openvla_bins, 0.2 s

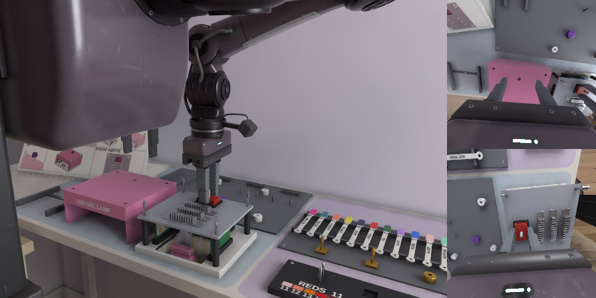R -30 89 758, -1 96 27, -46 23 -86, 25. L -189 1 863, -1 96 26, 89 13 -44, 61. Base. Camera 375, 1 -96 -27

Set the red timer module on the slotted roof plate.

128 129 128 128 128 128 93 128 128 128 128 128 128 141 128 128 128
